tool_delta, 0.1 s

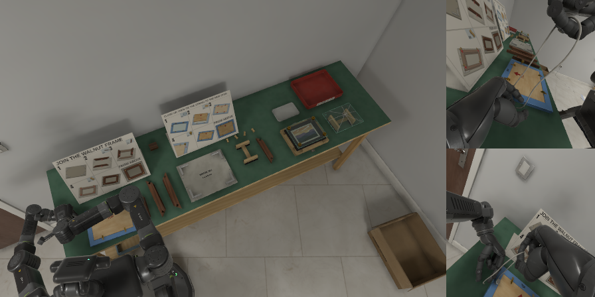R -741 1507 412, -13 97 22, -49 -25 83, 0, tips 17 40 106, 19 50 107, 7 45 62, -10 43 56, -22 42 51. L -745 1665 392, 61 53 -59, -70 0 -72, 8, tips 15 -30 124, 15 -63 126, 6 -43 74, -10 -40 66, -22 -39 60. Base. Camera 1709, 1 89 46, 100 -1 0

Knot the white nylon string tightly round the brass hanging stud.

R500500500500500500501t503518488i504484487m500500500r500500500l500500500 L500500504500500500499t500500500i500500500m500499500r500500500l500501500 B500500500
